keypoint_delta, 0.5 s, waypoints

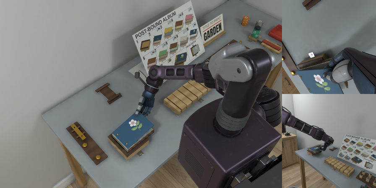R -21 1009 734, -46 22 -86, 0 97 25, 0, tips 12 35 104, 17 45 105, 5 43 106, -10 42 101, -23 40 91. Base. Camera 1895, 0 77 64, 100 0 0

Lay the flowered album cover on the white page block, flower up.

R499504497498493500498502501t501526487i499487494m500489494r501498499l500500500 B500500500
